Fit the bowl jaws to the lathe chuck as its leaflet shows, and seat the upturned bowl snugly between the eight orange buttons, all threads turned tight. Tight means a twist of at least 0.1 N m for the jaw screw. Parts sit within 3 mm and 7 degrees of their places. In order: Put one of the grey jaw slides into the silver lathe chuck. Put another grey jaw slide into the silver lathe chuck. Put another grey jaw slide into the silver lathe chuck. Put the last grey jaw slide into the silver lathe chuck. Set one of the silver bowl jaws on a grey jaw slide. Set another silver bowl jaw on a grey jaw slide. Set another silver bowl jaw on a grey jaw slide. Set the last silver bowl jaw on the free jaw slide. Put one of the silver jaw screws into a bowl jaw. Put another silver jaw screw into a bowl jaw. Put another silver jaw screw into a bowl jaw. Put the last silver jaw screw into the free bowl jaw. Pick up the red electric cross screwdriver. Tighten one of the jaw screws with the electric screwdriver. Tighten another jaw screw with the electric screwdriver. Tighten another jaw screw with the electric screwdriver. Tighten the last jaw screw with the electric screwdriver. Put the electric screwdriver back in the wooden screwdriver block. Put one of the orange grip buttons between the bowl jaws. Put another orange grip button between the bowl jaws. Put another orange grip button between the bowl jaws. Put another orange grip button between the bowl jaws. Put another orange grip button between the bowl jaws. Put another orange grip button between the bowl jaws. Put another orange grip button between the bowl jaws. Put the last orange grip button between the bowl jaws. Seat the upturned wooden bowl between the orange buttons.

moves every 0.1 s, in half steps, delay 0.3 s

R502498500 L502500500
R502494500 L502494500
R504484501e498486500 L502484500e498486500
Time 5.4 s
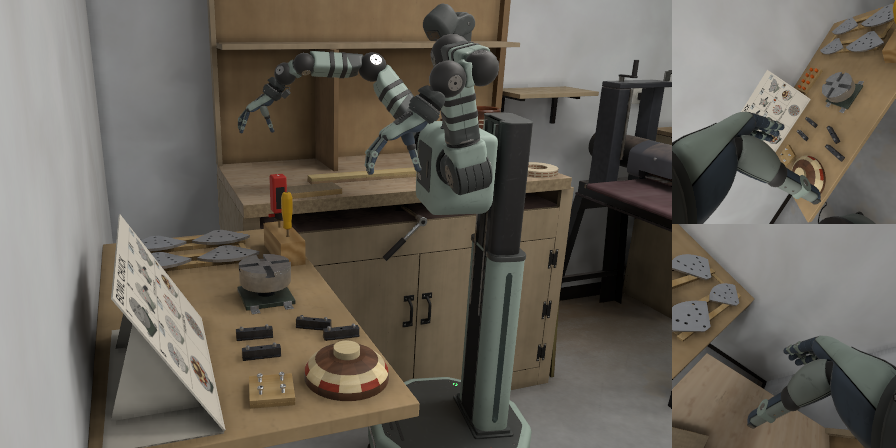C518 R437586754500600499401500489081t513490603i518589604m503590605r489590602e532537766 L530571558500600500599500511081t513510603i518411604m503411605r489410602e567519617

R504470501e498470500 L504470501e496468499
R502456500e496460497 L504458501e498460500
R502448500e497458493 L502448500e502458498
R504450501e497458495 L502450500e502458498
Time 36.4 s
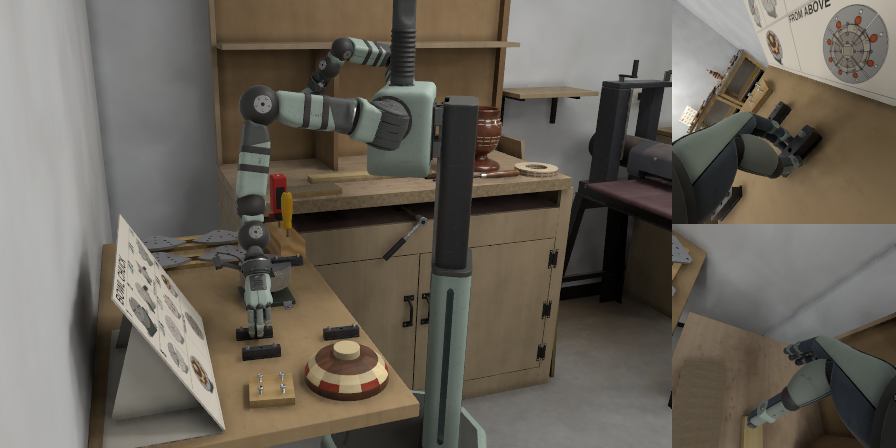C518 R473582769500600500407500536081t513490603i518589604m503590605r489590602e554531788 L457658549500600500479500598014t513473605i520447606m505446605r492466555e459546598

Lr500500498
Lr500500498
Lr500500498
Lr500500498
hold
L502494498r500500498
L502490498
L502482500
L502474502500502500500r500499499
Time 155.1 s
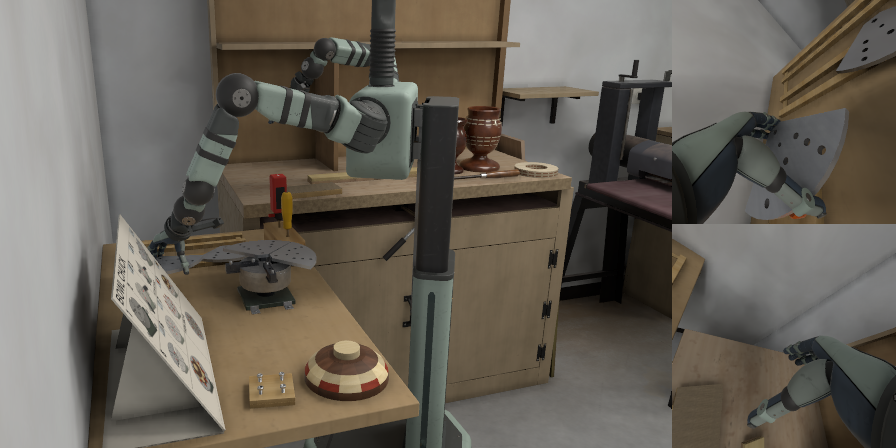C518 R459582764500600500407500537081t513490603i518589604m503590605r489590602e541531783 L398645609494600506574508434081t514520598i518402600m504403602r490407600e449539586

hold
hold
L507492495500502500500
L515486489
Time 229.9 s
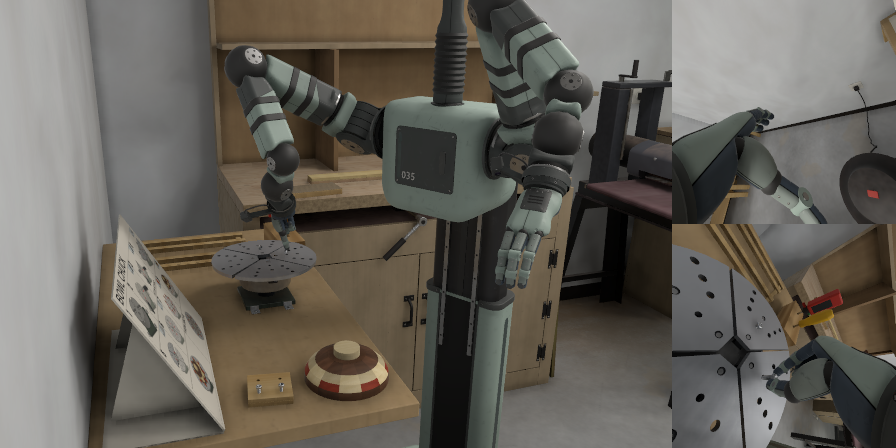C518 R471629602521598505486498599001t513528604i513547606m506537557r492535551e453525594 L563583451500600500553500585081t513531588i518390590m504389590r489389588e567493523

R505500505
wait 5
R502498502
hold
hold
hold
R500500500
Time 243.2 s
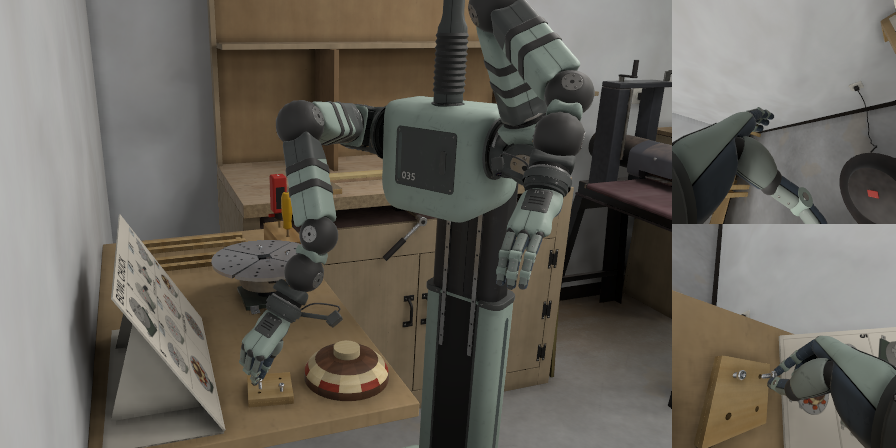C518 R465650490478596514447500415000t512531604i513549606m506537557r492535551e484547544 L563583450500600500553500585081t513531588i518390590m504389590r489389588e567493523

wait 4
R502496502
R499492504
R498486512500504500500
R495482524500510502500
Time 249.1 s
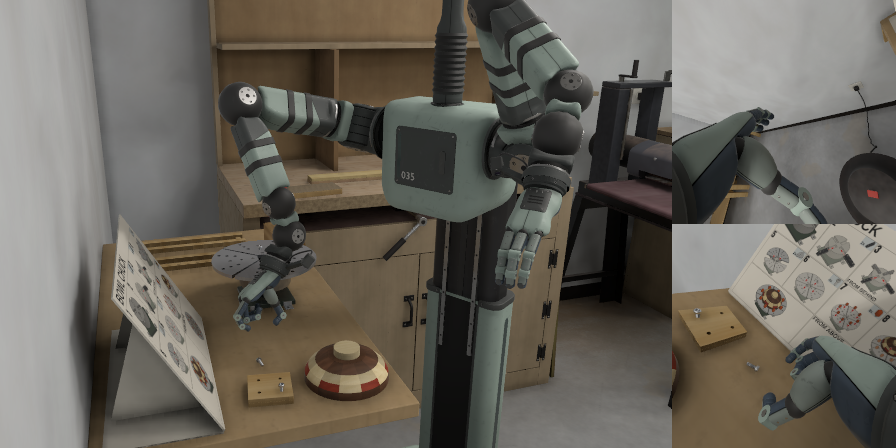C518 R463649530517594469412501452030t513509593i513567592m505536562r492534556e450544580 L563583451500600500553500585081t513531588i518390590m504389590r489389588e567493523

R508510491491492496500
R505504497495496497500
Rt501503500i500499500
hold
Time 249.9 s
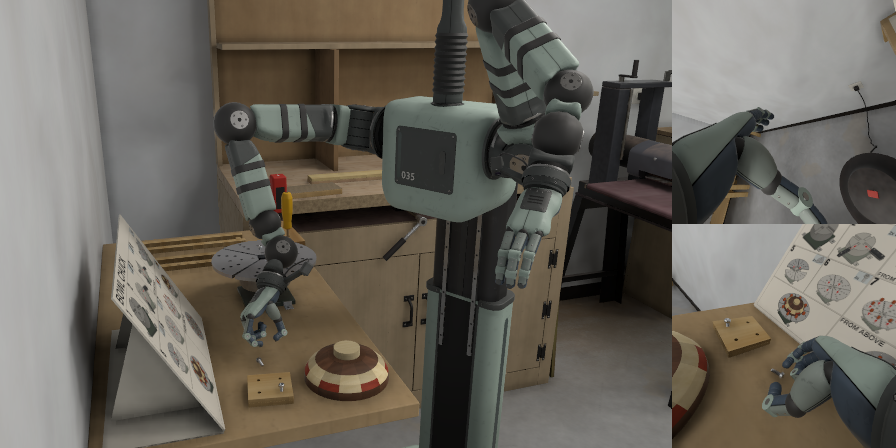C518 R466655525530586460420500441014t514520590i514557592m505536562r492534556e447553583 L563583451500600500553500585081t513531588i518390590m504389590r489389588e567493523

Rt500502500i500498500m500500498r500500499
Rt501501500i500501500m500500501r501500500
Rm500500501
Rr500500501
hold
R504500501
R504500499
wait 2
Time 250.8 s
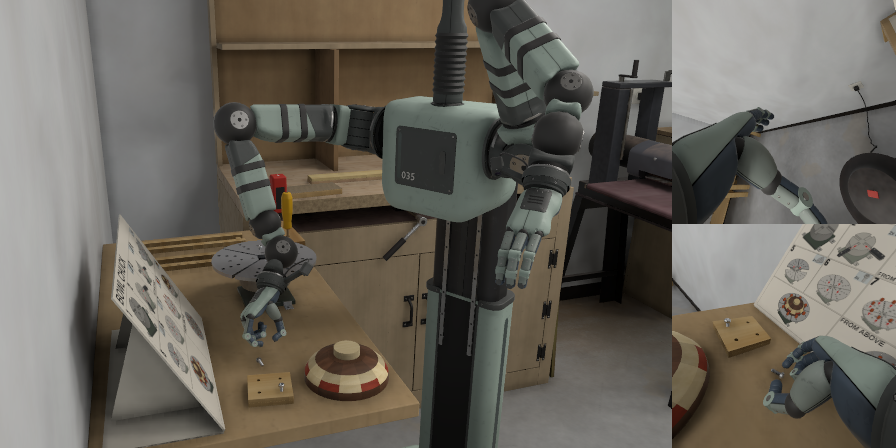C518 R466655525530586460420500441012t515522590i514557591m505536563r492534555e447553583 L563583451500600500553500585081t513531588i518390590m504389590r489389588e567493523

hold
R498506500500504500500
R493514494500510500500
R487520491500514500500
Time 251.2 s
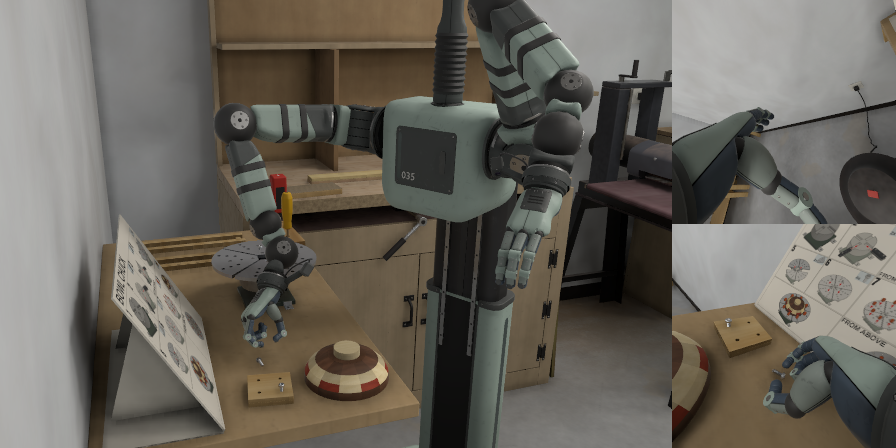C518 R467655525530586460420500441012t515522590i514557591m505536563r492534556e447554583 L563583451500600500553500585081t513531588i518390590m504389590r489389588e567493523

R486522491500514500500
R487522493500512500500
R489516494500510500500
R494508499500506500500
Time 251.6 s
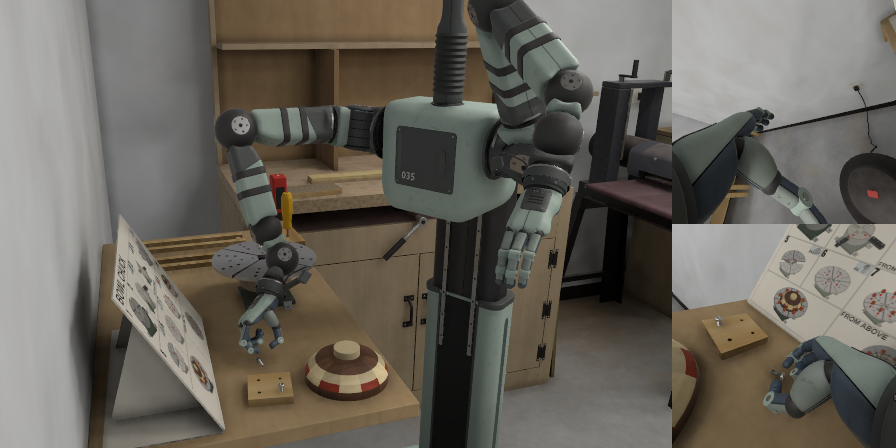C518 R464658523527586457415500447012t515522590i514557591m505536563r492534556e448556581 L563583451500600500553500585081t513531588i518390590m504389590r489389588e567493523

hold
hold
hold
R502502500
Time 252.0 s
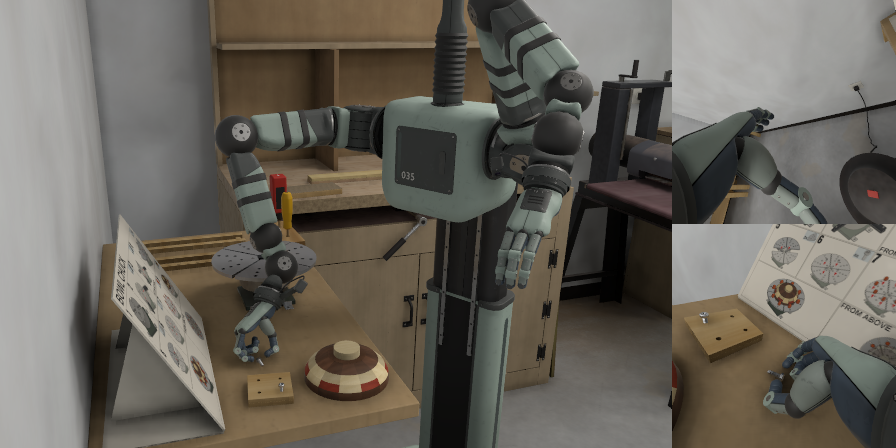C518 R462661522524586456412500452012t515522590i514557591m505536563r492534556e448560580 L563583451500600500553500585081t513531588i518390590m504389590r489389588e567493523

R502506500
R502506500
R502506502
R502506502
R502506502
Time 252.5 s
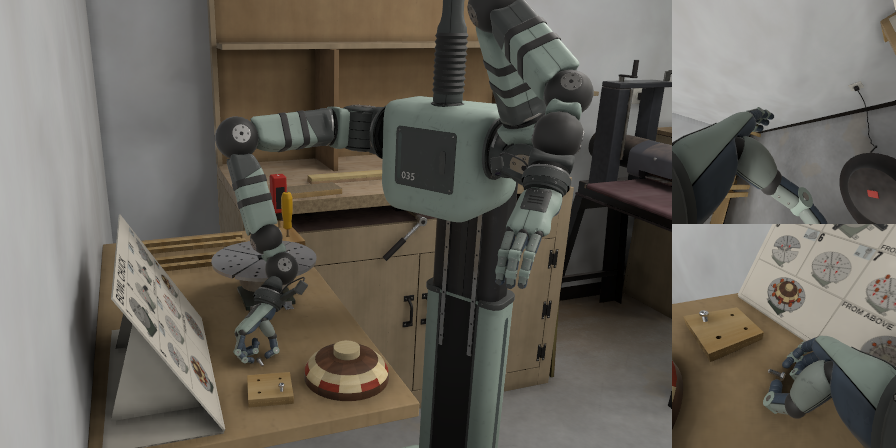C518 R462662522524586456412500452012t515522590i514557591m505536563r492534556e448560580 L563583451500600500553500585081t513531588i518390590m504389590r489389588e567493523

hold
R502498502
Rt499500501
hold
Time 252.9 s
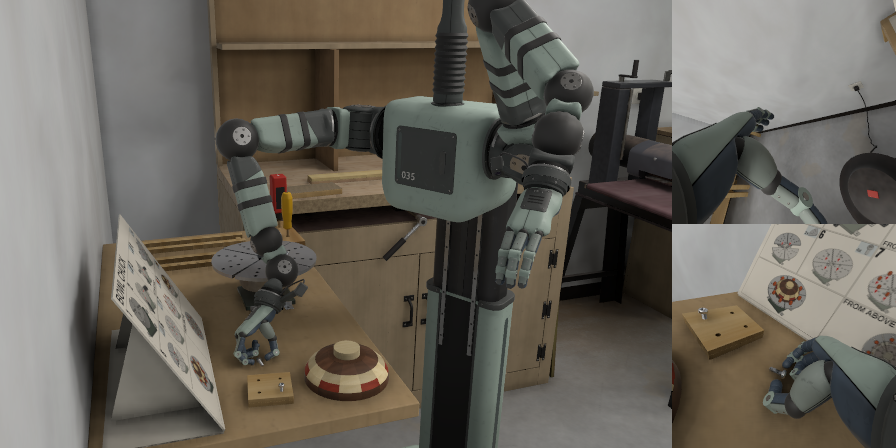C518 R462663522524586456412500452012t515522590i515556591m505536563r492534556e449561579 L563582451500600500553500585081t513531588i518390590m504389590r489389588e567493523

hold
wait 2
Rt500503500i500497500
Rt500505500i500495501
Ri500495500
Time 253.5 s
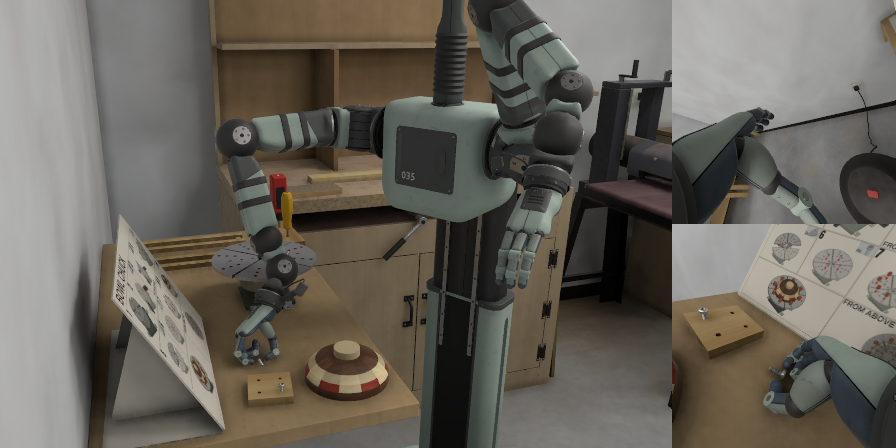C518 R462663522524586456412500452012t515522591i515557591m505536563r492534556e449561579 L563583451500600500553500585081t513531588i518390590m504389590r489389588e567493523

Ri501495500
R502500500i501495500
Rt500501500i501495500
Rt500502500i501495500
Rt500498500i500499500
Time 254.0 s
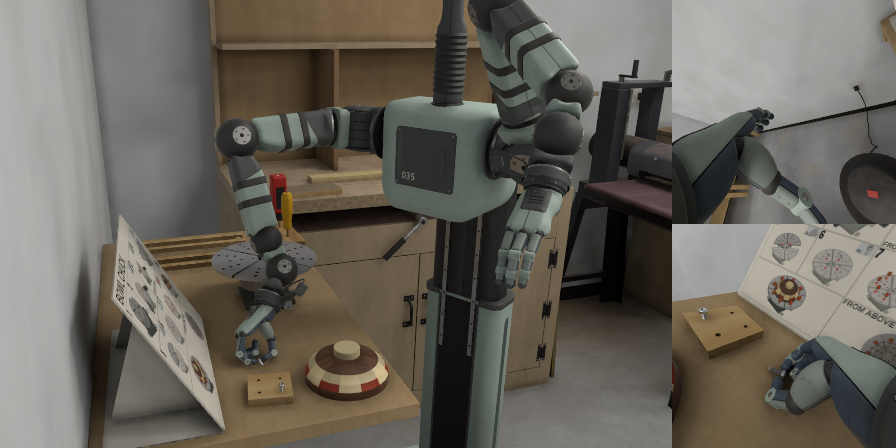C518 R462663522524586456412500452005t515527591i515552592m505536563r492534556e449561579 L563583451500600500553500585081t513531588i518390590m504389590r489389588e567493523

Rt500501498i500498498m500500499r500500499
Rm500500497r500500497
Rt500503499i500496499
Rm500500497
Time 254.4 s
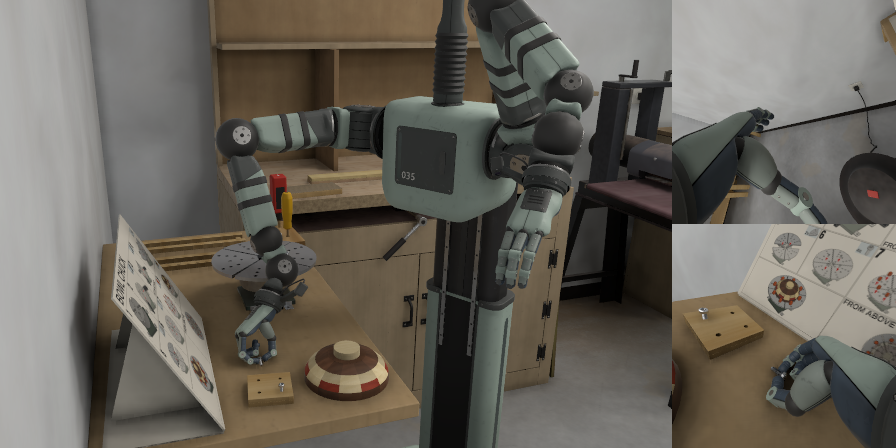C518 R462663522524586456412500452002t515527591i516547592m505536563r492534556e449561579 L563583451500600500553500585081t513531588i518390590m504389590r489389588e567493523

Rm500500497r500500498
Rt500503500r500500498
Ri500497499m500500498r500500498
R500496500r500501499
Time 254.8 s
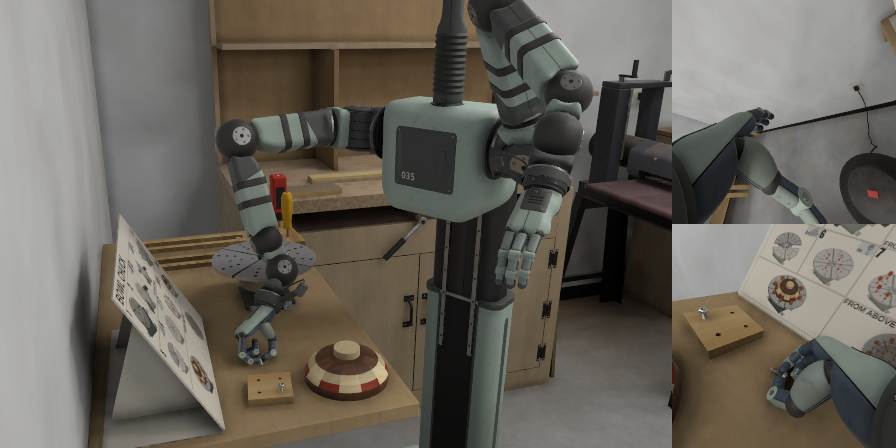C518 R462663522524586456412500452000t515528590i516545591m506536559r492534553e449561579 L563583451500600500553500585081t513531588i518390590m504389590r489389588e567493523

R500490500t500502500
R502482502
R502474502t500503499
R502472502
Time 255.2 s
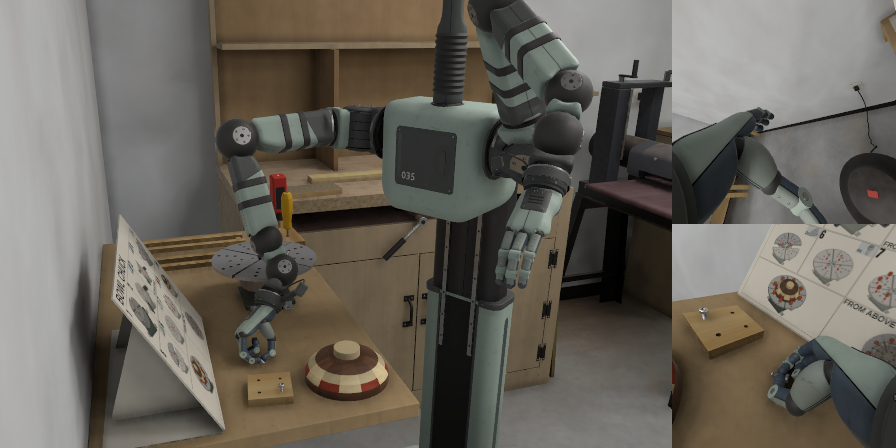C518 R462663522524586456412500452000t515530590i516543591m506536557r492534551e449561579 L563583451500600500553500585081t513531588i518390590m504389590r489389588e567493523

R502474500i500498499
R502480500
hold
hold
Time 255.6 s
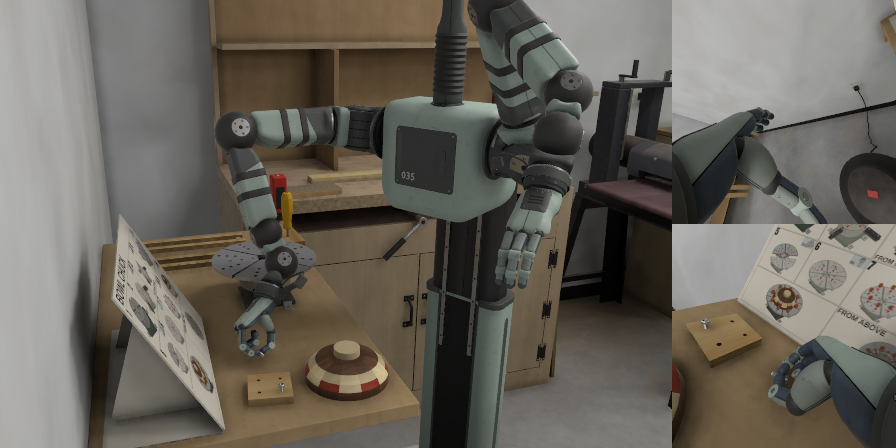C518 R462658522524586456412501452000t515530590i516543591m506536557r492535551e448557581 L563583451500600500553500585081t513531588i518390590m504389590r489389588e567493523

hold
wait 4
R502496502
R500494502
R495488505502502502500
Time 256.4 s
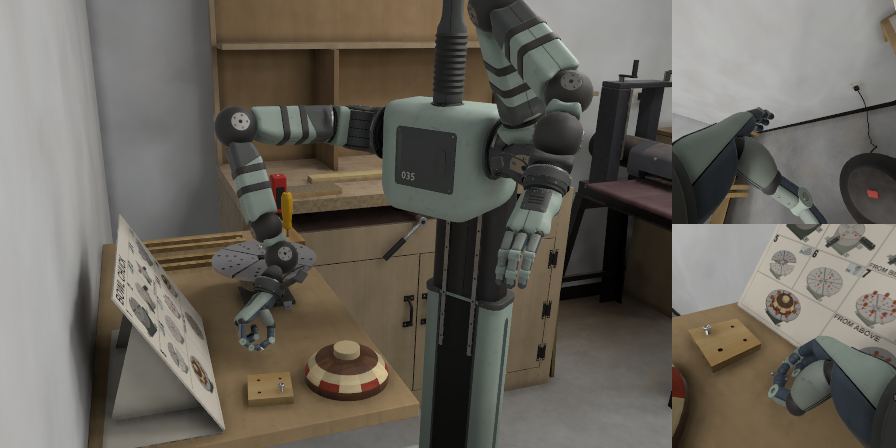C518 R462656522524586456412501452000t515530590i516543591m506536557r492535551e448555581 L563583451500600500553500585081t513531588i518390590m504389590r489389588e567493523

R489482512505504503500
R483478523513506507500
R473472531520510510500
R463466543526514512500
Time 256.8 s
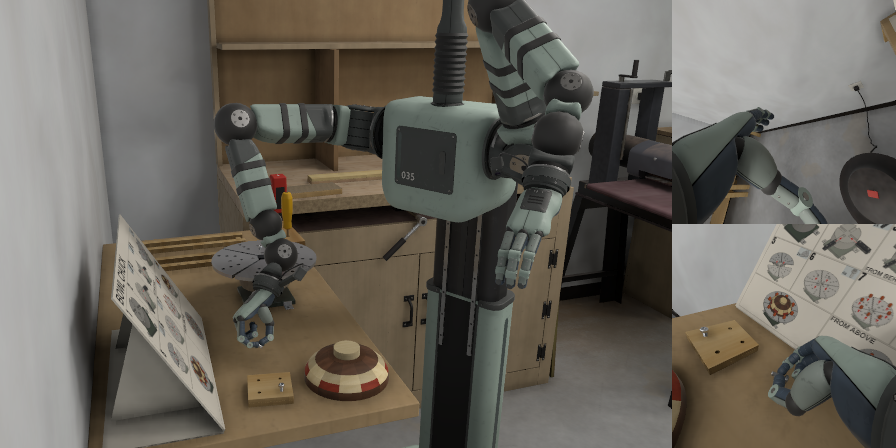C518 R461654522523587457412500453000t515530590i516543591m506536557r492535551e448554582 L563583451500600500553500585081t513531588i518390590m504389590r489389588e567493523

R456464554532516515500
R455464562536518515500
R456462564538520514500
R461460570538520514500t501503499i501497499
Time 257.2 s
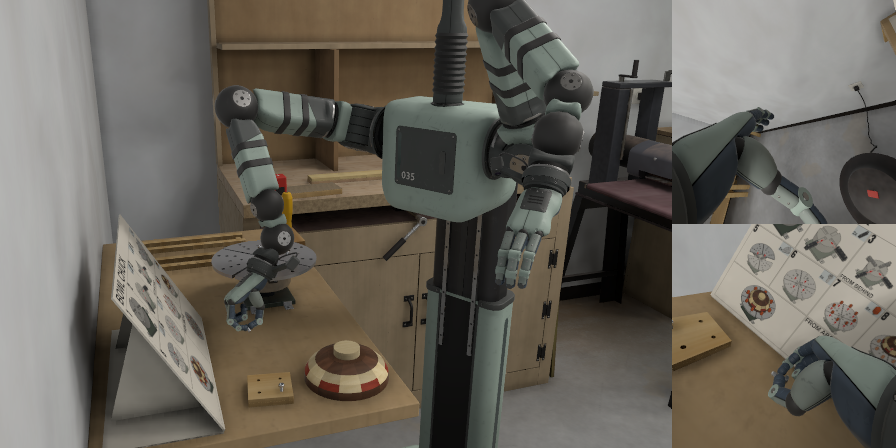C518 R454648531514594470408501461000t514531590i516543591m506536557r492535551e448545584 L563583451500600500553500585081t513531588i518390590m504389590r489389588e567493523

R466462575538520512500
R472464576541520510500i501497498r500500499
R478462579541520508500m500501499
R483464580542520506500i500497498
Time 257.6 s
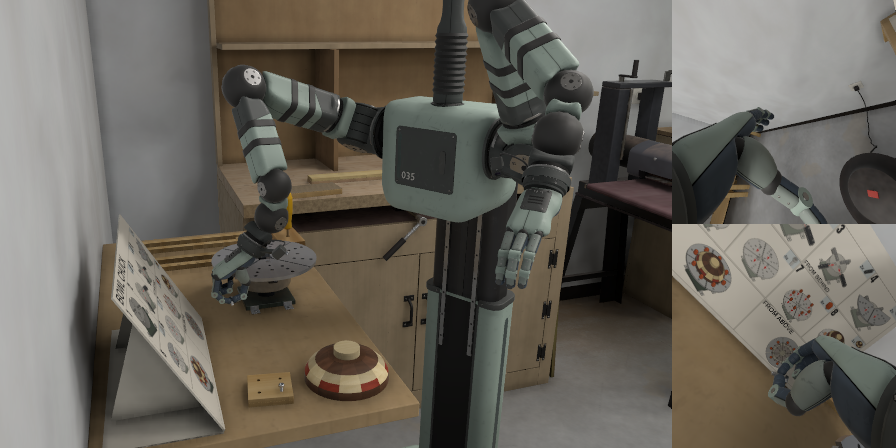C518 R443639548501600500403500477000t515531590i516543592m506536557r492535551e454532580 L563583451500600500553500585081t513531588i518390590m504389590r489389588e567493523

R489466582542522506500e515486485
R497466583542522505500e523484476
R503468582543520501500e536480464
R512470582543520499500e542484456
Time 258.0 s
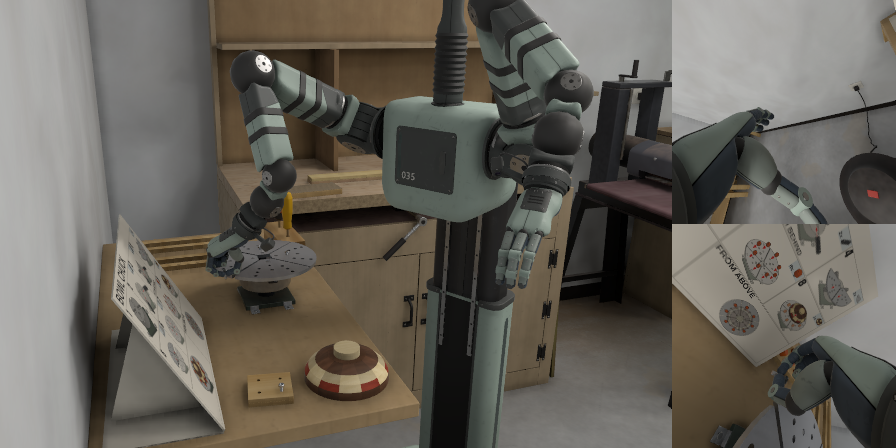C518 R439632564498596526400500490000t515530590i516543592m506537556r492535550e458527577 L563583451500600500553500585081t513531588i518390590m504389590r489389588e567493523

R516472579541520498500e535494460
R518476569535518499500e530500463
R517482557529514498500e523504470
R512488539521510496500e512506482
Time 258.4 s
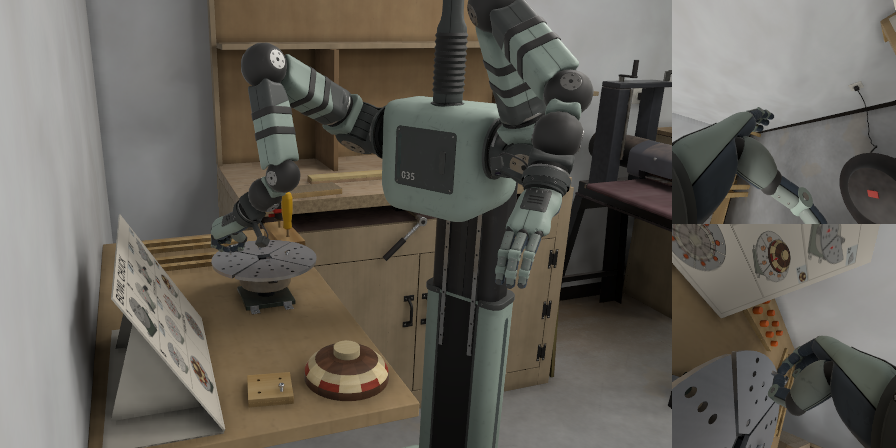C518 R441625583504583555400500506000t515530590i516543592m506537556r492535550e465522571 L563583451500600500553500585081t513531588i518390590m504389590r489389588e567493523

R509492524513506497500i500498499e504506491
R506496511m500500501r500500501e501504496
R503498505502502500500
hold
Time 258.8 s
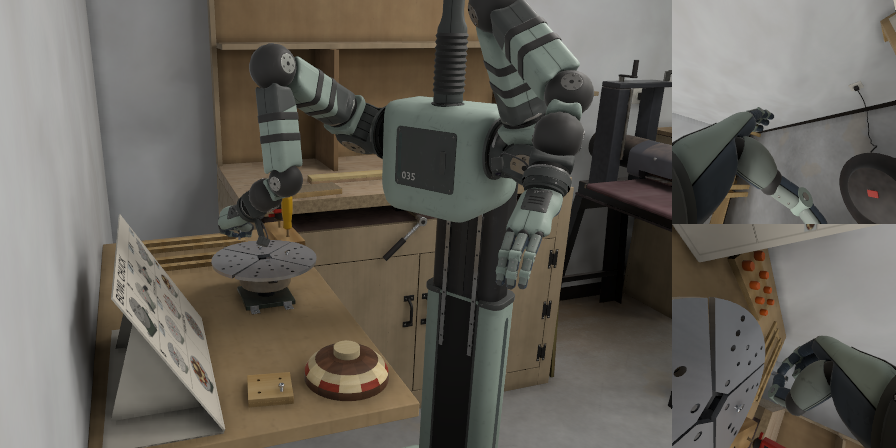C518 R444621594511571569401500516000t515530590i516543592m506537556r492535550e470523565 L563583451500600500553500585081t513531588i518390590m504389590r489389588e567493523

hold
hold
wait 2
R502510500502498498500
R502522500506498499500
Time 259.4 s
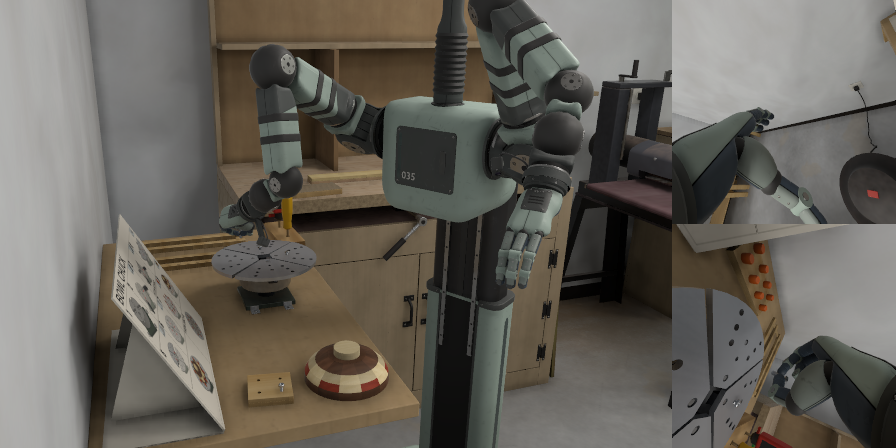C518 R445621595512570571402500517000t515531590i516543592m506537557r492535551e470523565 L563583451500600500553500585081t513531588i518390590m504389590r489389588e567493523

R500534500511500498500
R500540498511500498500
R500538498509500498500
R502532500506500499500
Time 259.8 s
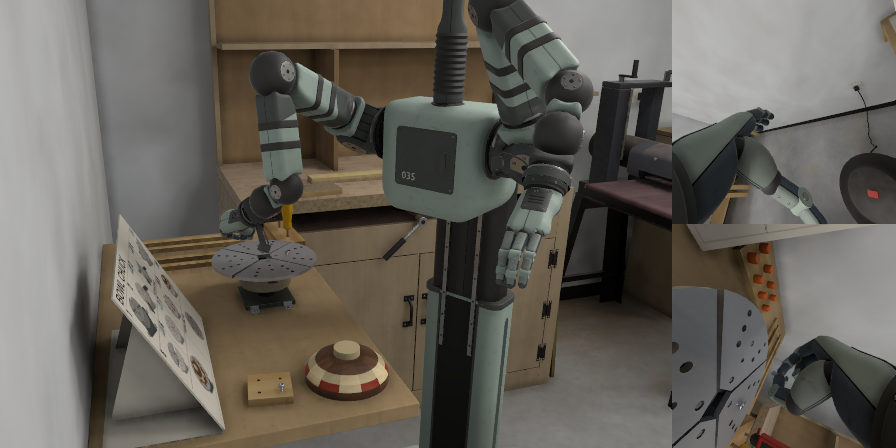C518 R445624595512567573401500517000t515531590i516543592m506537557r492535551e470526563 L563583451500600500553500585081t513531588i518390590m504389590r489389588e567493523

R502524502
R502516502500500500500
R502508502
hold
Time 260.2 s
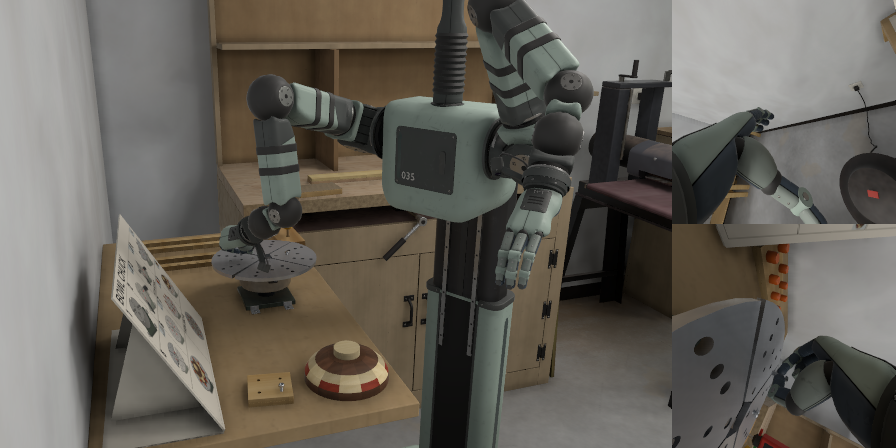C518 R444632595513562577401500516000t515531590i516543592m506537557r492535551e469537557 L563583450500600500553500585081t513531588i518390590m504389590r489389588e567493523

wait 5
R502500502
hold
R502502502
R502502502
R502502502
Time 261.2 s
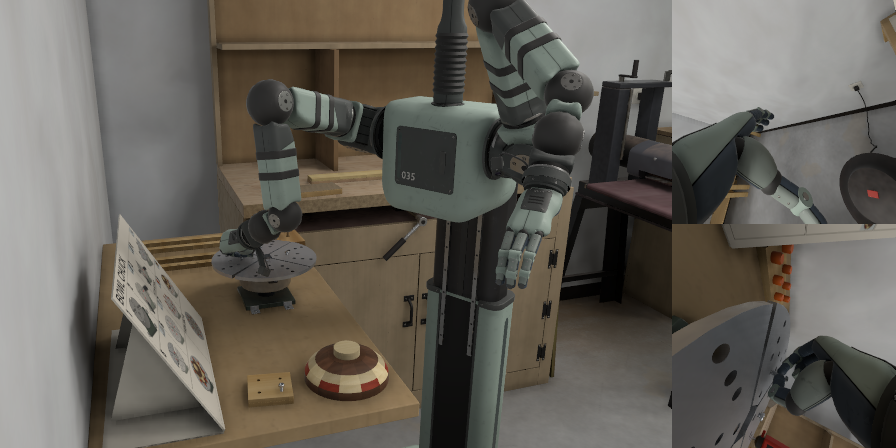C518 R444634595513562577401500517000t515531590i516543592m506537557r492535551e469539556 L563583451500600500553500585081t513531588i518390590m504389590r489389588e567493523

R502502502
hold
R502502500
hold
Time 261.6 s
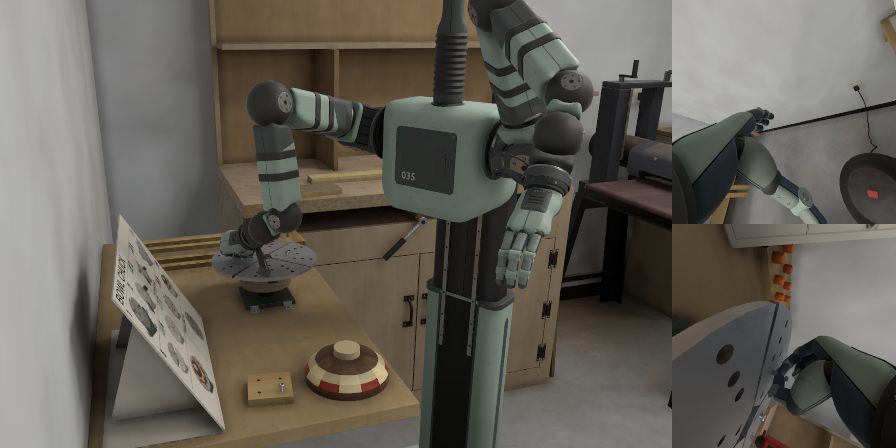C518 R444634595513562577401500517000t515531590i516543592m506537557r492535551e469539556 L563583451500600500553500585081t513531588i518390590m504389590r489389588e567493523

hold
hold
R502500502
hold
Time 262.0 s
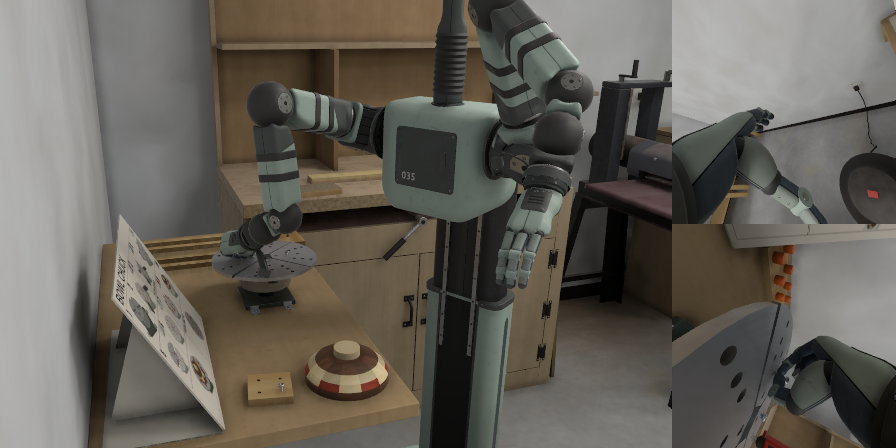C518 R445634595513562577401500517000t515531590i516544592m506537557r492535551e469540556 L563583451500600500553500585081t513531588i518390590m504389590r489389588e567493523

hold
hold
R502498502
R501496504
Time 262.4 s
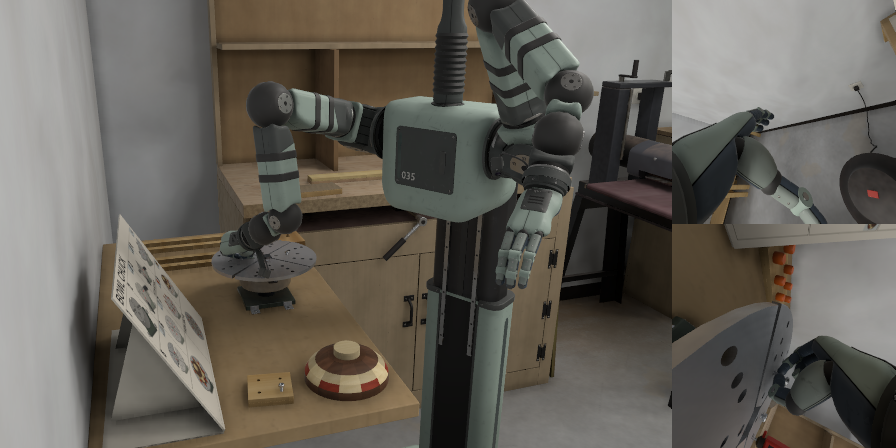C518 R445634595513562577401500517000t515531590i516544592m506537557r492535551e469540556 L563583451500600500553500585081t513531588i518390590m504389590r489389588e567493523

hold
hold
R500500502
R500502502
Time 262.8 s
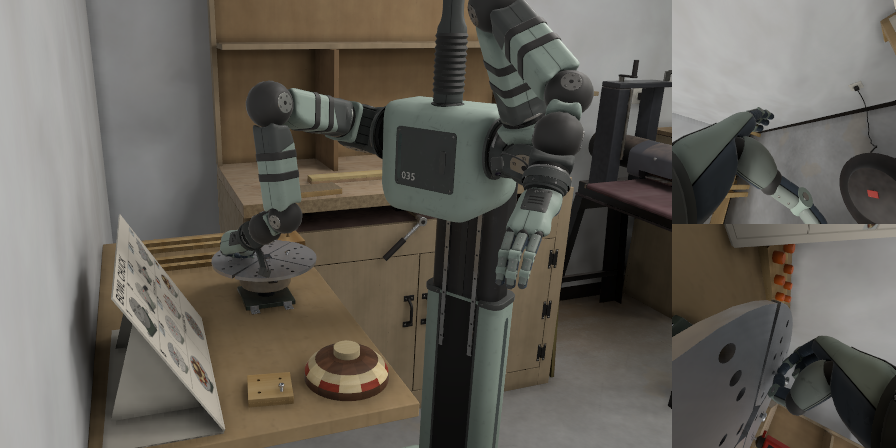C518 R445634595513562577401500517000t515531590i516544592m506537557r492535551e469539556 L563583451500600500553500585081t513531588i518390590m504389590r489389588e567493523

R502502502
R502502502
R502502502
hold
hold
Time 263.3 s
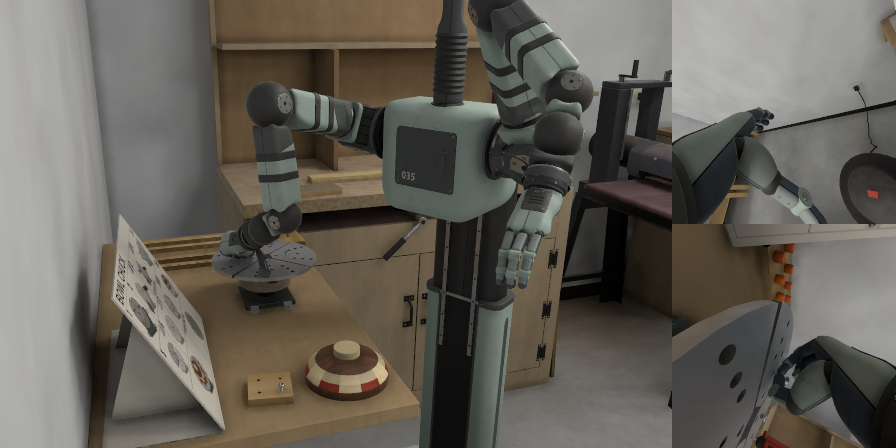C518 R444635595513562577401500517000t515531590i516544592m506537557r492535551e468540556 L563583451500600500553500585081t513531588i518390590m504389590r489389588e567493523

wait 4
R502500500
R502502500
R500502502
hold
R502500502
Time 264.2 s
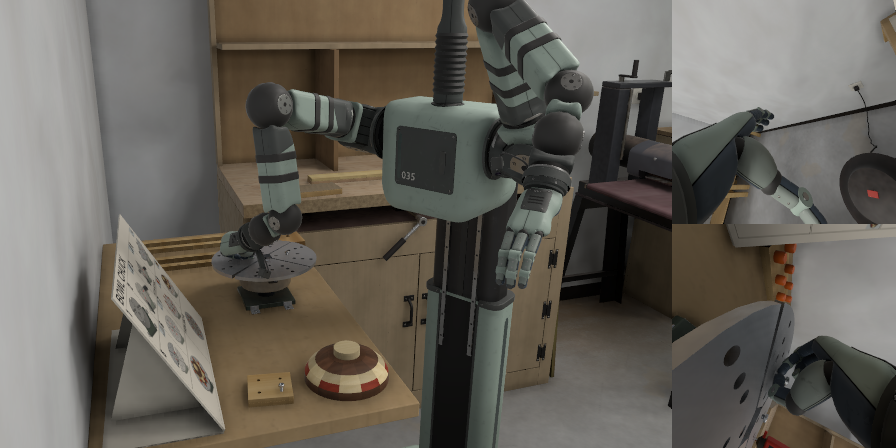C518 R445635595513562577401500517000t515531590i516544592m506537557r492535551e468540556 L563583451500600500553500585081t513531588i518390590m504389590r489389588e567493523

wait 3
Rt500501499i500498499
Rt500499500i500499500
Ri500501500
Rt500499500
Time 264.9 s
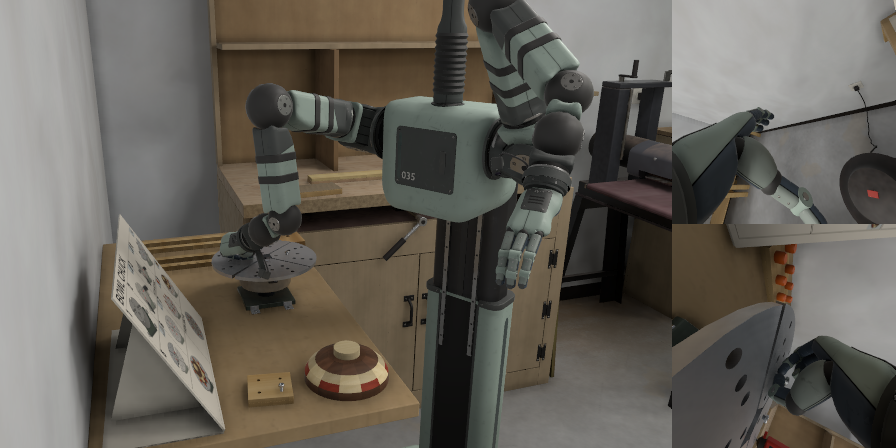C518 R444635595513562577401500517000t515531590i516544592m506537557r492535551e468541556 L563583451500600500553500585081t513531588i518390590m504389590r489389588e567493523

Rt500499500i500502500
Rt500498500i499502500
Rt500495500i499507500
Rt500492501i498513500m500499503r500499502
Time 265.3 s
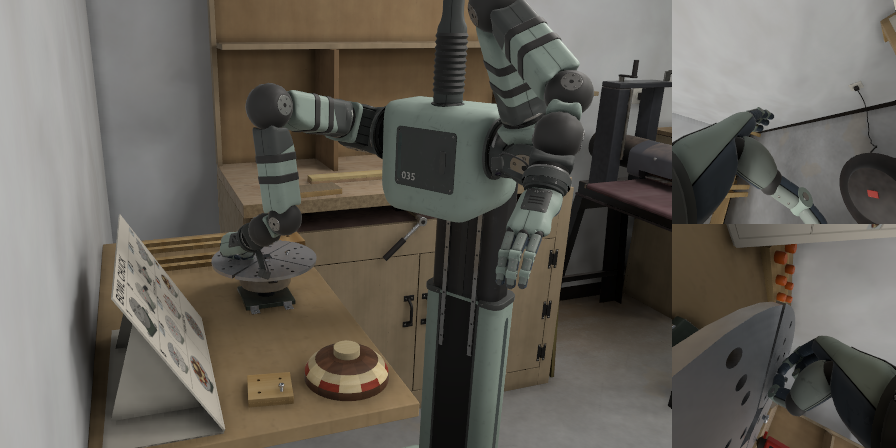C518 R444635595513562577401500517000t515530590i516544592m506537557r492535551e468541556 L563583451500600500553500585081t513531588i518390590m504389590r489389588e567493523

Rt499491501i498513500r500499503
Rt499493500i499507500m500500504r500499504
R502498502t500494500m500500503r500500503
Rt500498500i500499500
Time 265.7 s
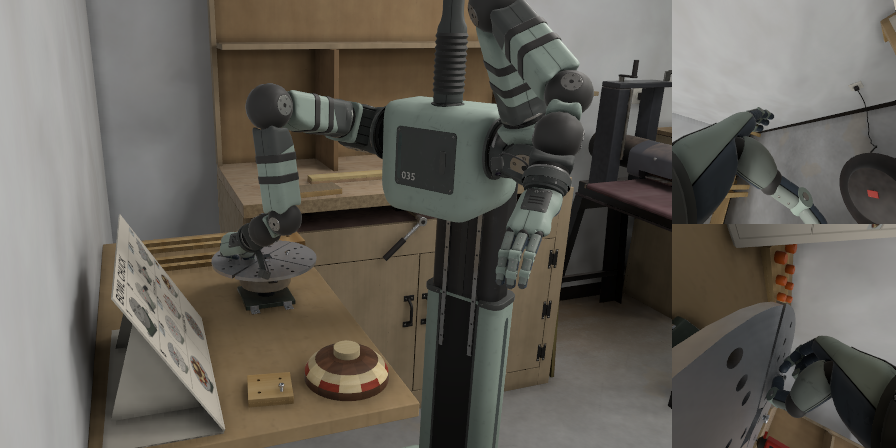C518 R444635595513562577401500517005t514526590i515551592m506537557r492534551e468541556 L563583451500600500553500585081t513531588i518390590m504389590r489389588e567493523

Rt500501500
Rt500503500
Rt500503500
hold
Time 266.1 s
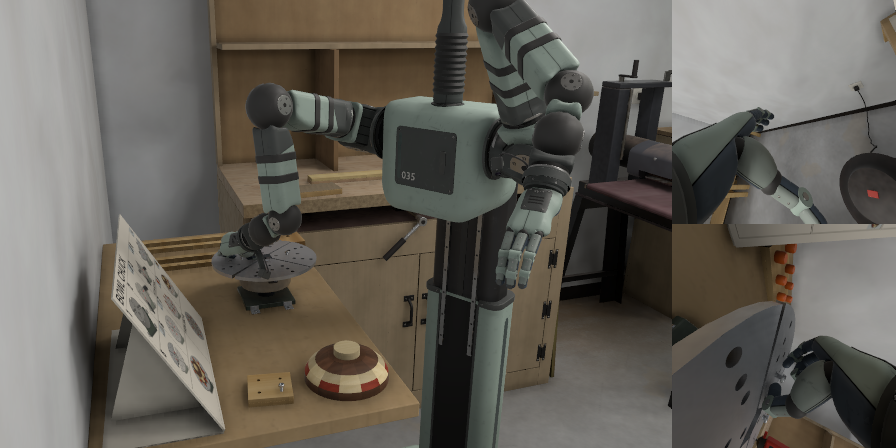C518 R444635595513562577401500517016t514518591i514557592m506537562r492534555e468540556 L563583451500600500553500585081t513531588i518390590m504389590r489389588e567493523

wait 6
R501496504
R503494507
R504494509
hold
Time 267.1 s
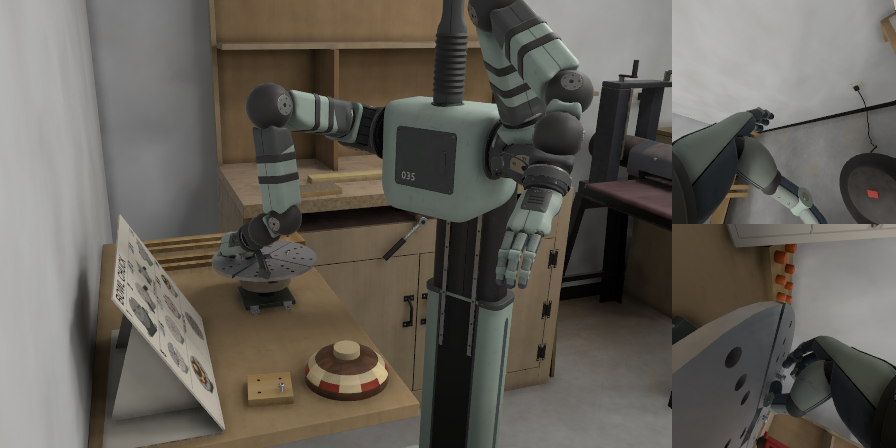C518 R444635595513562577401500517012t514522591i514557592m506536562r492534555e468540556 L563583451500600500553500585081t513531588i518390590m504389590r489389588e567493523

R503498505
Ri500498500
Rt501504500i501495500
hold
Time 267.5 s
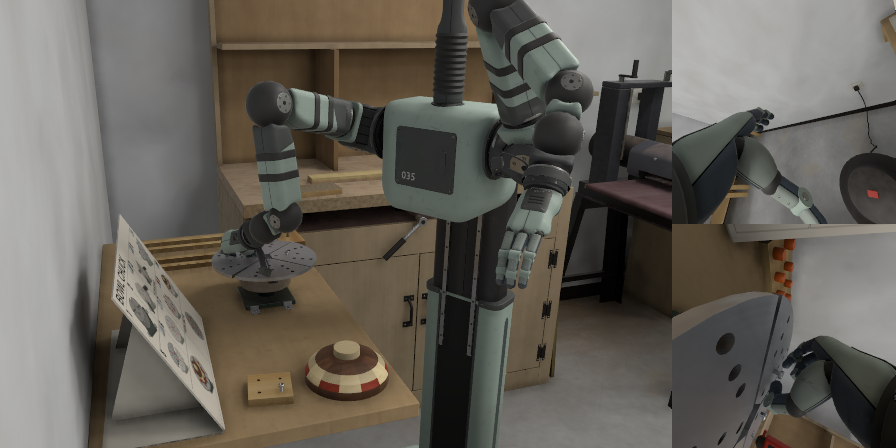C518 R445634597513562577401500517012t514522591i514557592m506536562r492534555e468540557 L563583451500600500553500585081t513531588i518390590m504389590r489389588e567493523

Rt501504500i501495500
Rt500503500i500495500
Ri500495500
Rt500502500i501495500
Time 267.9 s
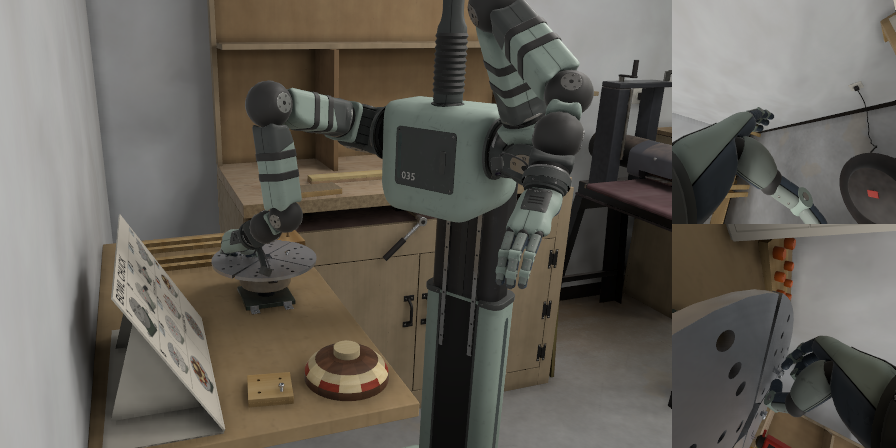C518 R445634597513562577401500517007t515525591i515553592m506536562r492534555e468539557 L563583451500600500553500585081t513531588i518390590m504389590r489389588e567493523

Rt500502500i501495500
Rt500499499i500499499
Rt500501498i500498498m500500499r500500498
Rt500503498i500497498m500500497
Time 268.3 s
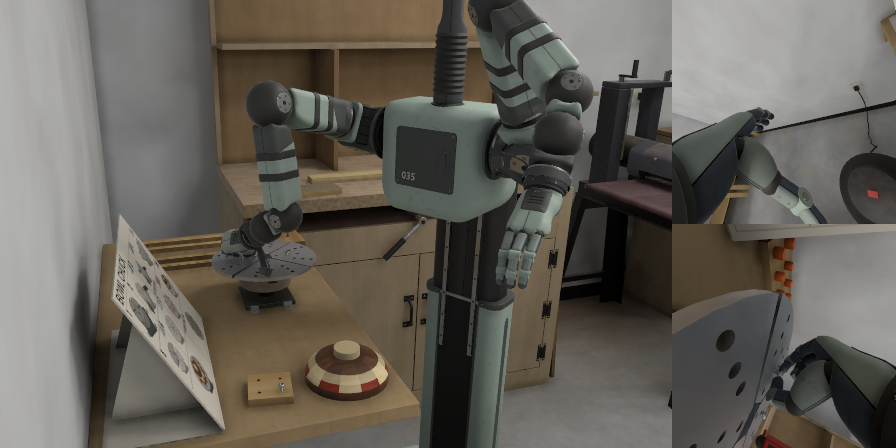C518 R445634597513562577401500517003t515527591i515548592m506536562r492534555e468539557 L563583451500600500553500585081t513531588i518390590m504389590r489389588e567493523

Rt500504499r500500497
Rm500500497
Rr500501498
hold
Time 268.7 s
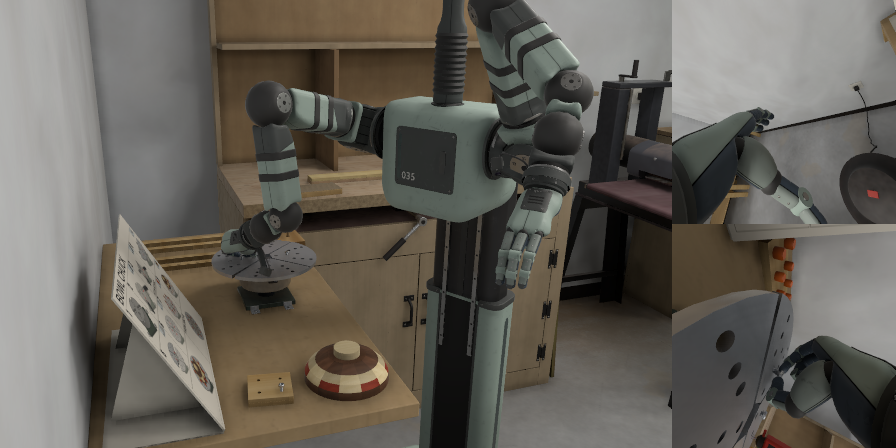C518 R445634597513562577401500517002t515527590i516547591m506537560r492534553e468539557 L563583451500600500553500585081t513531588i518390590m504389590r489389588e567493523

R500500502
R498500500
R498498498
hold
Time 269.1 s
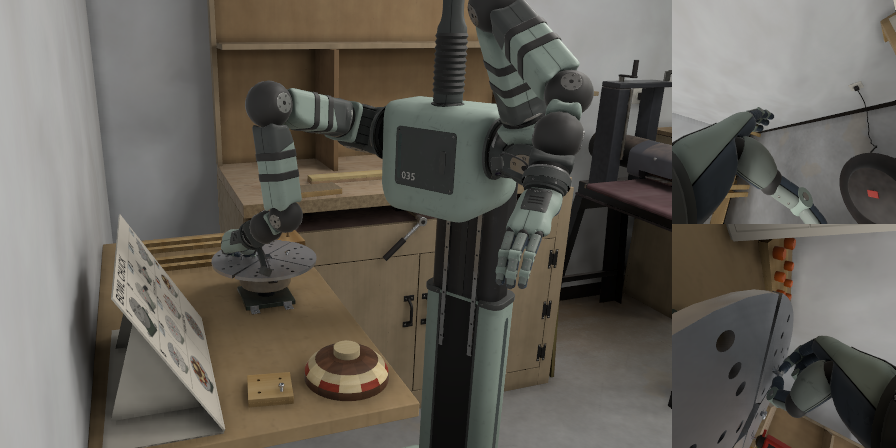C518 R445634597513562577401500517002t515527591i515547592m506537558r492535551e468540557 L563583451500600500553500585081t513531588i518390590m504389590r489389588e567493523

R500500500
R498500502
R498500502
R502502500
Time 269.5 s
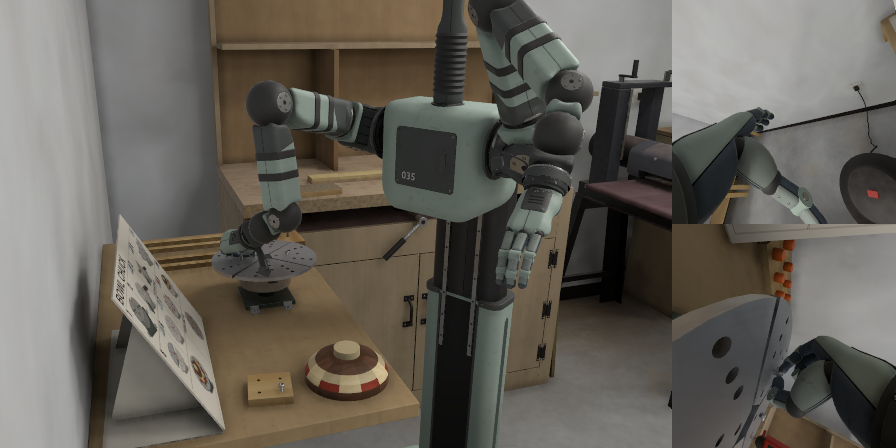C518 R444634596513562577401500517002t514527590i515547592m506537558r492535551e468539557 L563583451500600500553500585081t513531588i518390590m504389590r489389588e567493523

R504502499
R504500501
R503500505
R501500506
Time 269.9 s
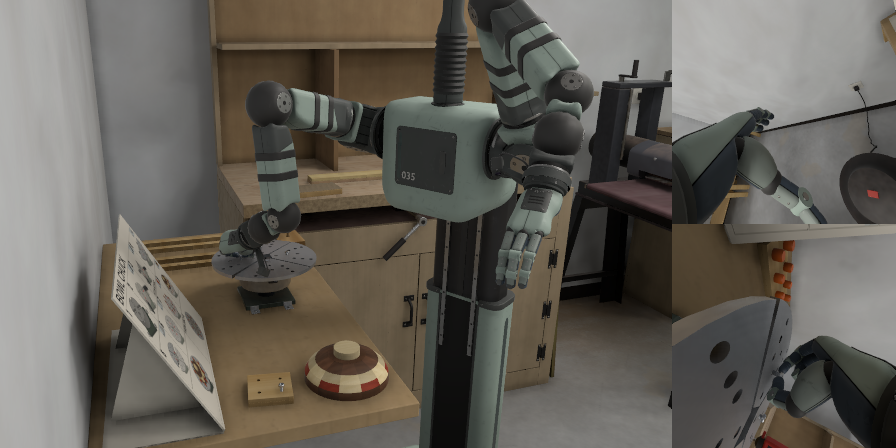C518 R444635596513562577401500517002t514527590i515547592m506537558r492535551e468540556 L563583451500600500553500585081t513531588i518390590m504389590r489389588e567493523

R499500506
R498500502
hold
R502500500
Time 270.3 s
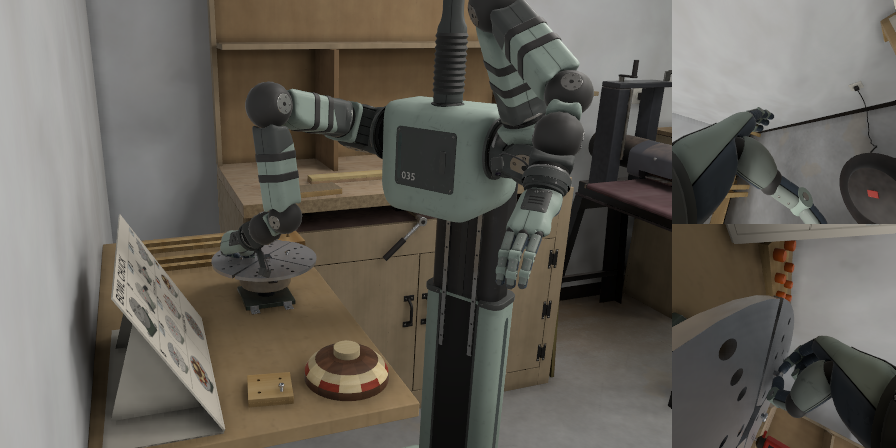C518 R444635596513562577401500517002t514527590i515547592m506537558r492535551e468540557 L563583451500600500553500585081t513531588i518390590m504389590r489389588e567493523

hold
R502502502
R502502502
hold
